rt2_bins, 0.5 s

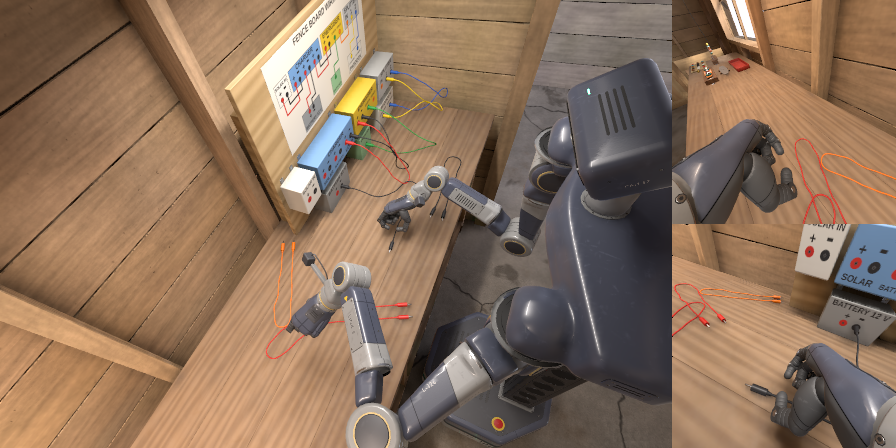R 463 -138 44, -5 43 -90, 99 10 0, 11, tips 17 29 106, 17 65 108, 7 44 75, -10 40 66, -21 40 59. L 555 280 179, 42 -13 -90, -29 -96 0, 11, tips 17 -29 107, 17 -65 108, 6 -43 74, -10 -41 66, -22 -39 59. Base. Camera 201 473 1047, 37 -46 -81, -89 -44 -16

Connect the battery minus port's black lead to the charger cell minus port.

0 126 150 108 128 128 128 227 128 128 128 128 128 128 128 128 128 128 128 128 128 128 128 128 128 128 128 128 128 228 128 128 128 128 128 128 128 128 128 128 128 128 128 128 128 128 128 128
